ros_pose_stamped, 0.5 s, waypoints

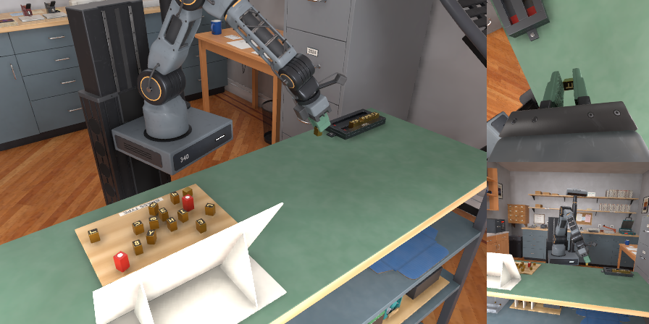R 527 168 961, 22 44 -87, 90 -44 0, 19. Base. Camera 975 -764 1442, -53 67 -51, 79 61 -2
pose: {position: {x: 0.5274, y: 0.1683, z: 0.9613}, orientation: {x: -0.822, y: -0.510, z: -0.215, w: 0.134}}
gripper: {position: 0.0190}
base: {forward: 0.0000, left: 0.0000, turn_left: 0.000}

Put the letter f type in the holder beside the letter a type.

pose: {position: {x: 0.5416, y: 0.3175, z: 0.9569}, orientation: {x: -0.784, y: -0.565, z: -0.209, w: 0.151}}
gripper: {position: 0.0000}
base: {forward: 0.0001, left: 0.0000, turn_left: 0.000}
